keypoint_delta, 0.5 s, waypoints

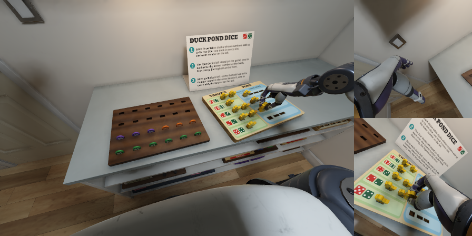R 391 372 371, 0 100 0, -34 0 94, 8, tips 15 34 124, 23 57 126, 6 58 125, -11 43 56, -22 42 51. L -508 69 367, 0 100 0, 25 0 -97, 96, tips 15 12 123, 21 -106 124, 4 -106 125, -13 -107 122, -28 -104 102. Base. Head -15 51. Camera 1287, 0 78 63, 100 0 0

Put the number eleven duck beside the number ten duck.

R574538501498501508503501493t502509497i499495498m500496498r500500500l500500500 L500500500 B500500500
